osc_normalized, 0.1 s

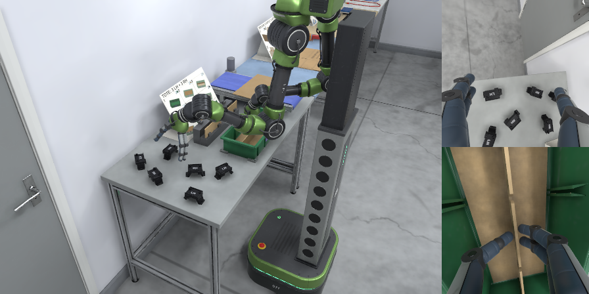R 330 -60 920, -13 2 -99, -99 1 13, 8, tips 0 -12 145, 12 13 146, -12 13 146. L 410 572 1169, 24 34 -91, 97 -17 19, 126, tips 0 75 145, 12 -74 147, -12 -74 147. Base. Camera -378 1515 2032, 41 -70 -58, -87 -50 -1

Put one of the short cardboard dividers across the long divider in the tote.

[0.000, 0.000, 0.000, 0.000, 0.000, 0.000, 0.78, 0.000, -0.002, 0.006, 0.000, 0.000, 0.000, 0.000, 0.000, 0.000, 0.000, 0.000, 0.000, 0.000, 0.000, 0.000, -1.00, 0.000, 0.000, 0.000, 0.000, 0.000, 0.000, 0.000, 0.000, 0.000, 0.000, 0.000, 0.000]
